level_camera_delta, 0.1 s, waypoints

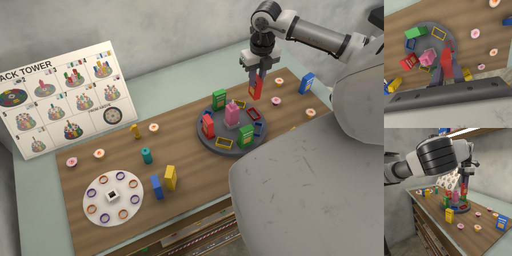R 169 661 704, 0 100 -1, 93 0 36, 21. Base. Camera 862, -4 78 62, 100 6 0

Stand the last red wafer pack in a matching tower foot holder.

R507546502501495500495 B500500500
